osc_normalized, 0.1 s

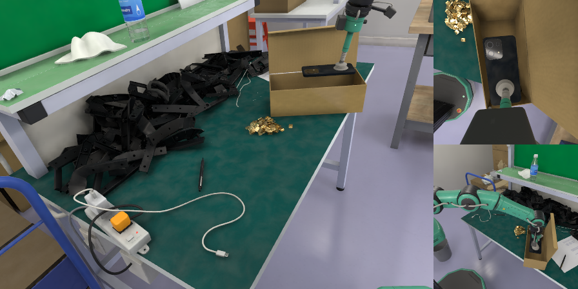R 476 -478 134, 17 -3 -98, 40 -91 10, 0. Camera 254 502 544, 51 -64 -57, -83 -55 -13

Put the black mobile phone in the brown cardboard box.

[0.000, 0.000, -0.027, 0.000, 0.000, 0.000, 1.00]
